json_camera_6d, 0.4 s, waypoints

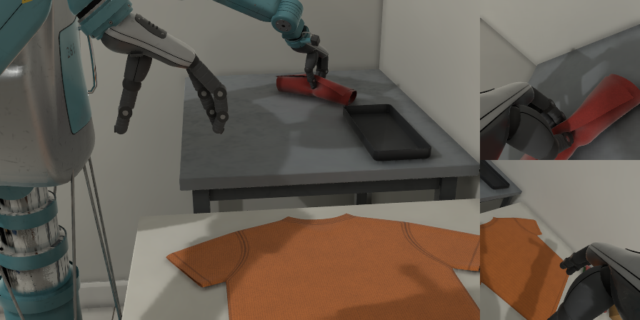R -87 -46 785, 3 92 38, 100 -5 6, 96, tips 15 -12 123, 21 106 124, 4 106 125. L 200 -202 1701, 3 92 38, -65 31 -70, 2, tips 17 -39 122, 21 -56 124, 4 -57 124. Base. Camera 1330, -3 -92 -38
{"right": {"position": [-0.087, -0.046, 0.785], "rotation": [-0.071, -0.381, 0.922, 0.997, -0.052, 0.056], "gripper": 0.096, "thumb": [0.015, -0.012, 0.123], "index": [0.021, 0.106, 0.124], "middle": [0.004, 0.106, 0.125]}, "left": {"position": [0.200, -0.202, 1.701], "rotation": [0.763, 0.231, -0.604, -0.646, 0.308, -0.698], "gripper": 0.002, "thumb": [0.017, -0.039, 0.122], "index": [0.021, -0.056, 0.124], "middle": [0.004, -0.057, 0.124]}, "base": [0.000, 0.000, 0.000]}

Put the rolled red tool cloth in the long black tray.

{"right": {"position": [-0.087, -0.046, 0.785], "rotation": [-0.071, -0.381, 0.922, 0.997, -0.052, 0.056], "gripper": 0.096, "thumb": [0.015, -0.012, 0.123], "index": [0.021, 0.106, 0.124], "middle": [0.004, 0.106, 0.125]}, "left": {"position": [0.199, -0.213, 1.697], "rotation": [0.763, 0.232, -0.604, -0.646, 0.309, -0.698], "gripper": 0.000, "thumb": [0.017, -0.057, 0.115], "index": [0.020, -0.042, 0.119], "middle": [0.005, -0.050, 0.122]}, "base": [0.000, 0.000, 0.000]}
